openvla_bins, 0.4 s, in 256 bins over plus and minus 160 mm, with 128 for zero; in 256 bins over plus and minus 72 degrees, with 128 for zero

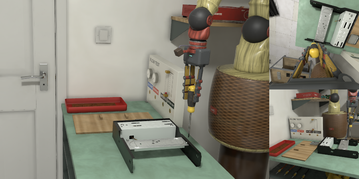R 215 21 1266, -5 96 28, -50 -26 83, 31. Camera 620, 5 -96 -27

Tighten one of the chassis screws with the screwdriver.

128 139 130 128 127 128 42
